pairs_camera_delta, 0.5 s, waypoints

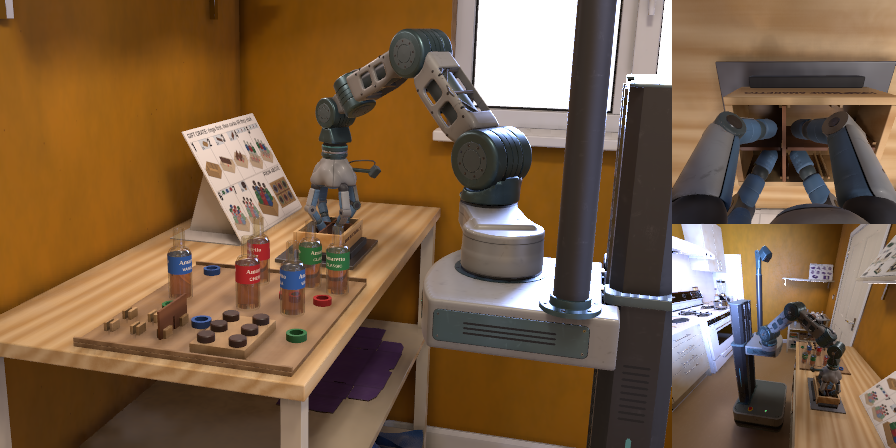R -9 1 1903, -3 97 26, -88 9 -47, 30, tips 0 -25 157, 25 0 157, 0 24 157, -24 0 157. Base. Camera 1331, 1 -97 -25

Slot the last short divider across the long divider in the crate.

position x=-6 y=-34 z=-22 rotation rx=-0.5 ry=+3.5 rz=+0.7 grip=-1 thumb thumb_x=+0 thumb_y=+0 thumb_z=+0 index index_x=-1 index_y=+0 index_z=+1 middle middle_x=+0 middle_y=+0 middle_z=+0 ring ring_x=+0 ring_y=+0 ring_z=+0 | base forward=+0 left=+0 turn_left=+0.0
